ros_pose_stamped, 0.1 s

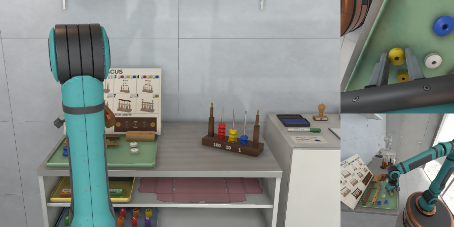R 470 245 31, 0 0 -100, 51 86 0, 29. Camera -659 -412 599, 91 27 -31, 28 -96 0
pose: {position: {x: 0.4696, y: 0.2452, z: 0.0312}, orientation: {x: -0.263, y: -0.965, z: 0.001, w: 0.002}}
gripper: {position: 0.0286}

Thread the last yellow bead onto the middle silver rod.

pose: {position: {x: 0.4738, y: 0.2374, z: 0.0841}, orientation: {x: -0.259, y: -0.966, z: 0.002, w: 0.002}}
gripper: {position: 0.0000}
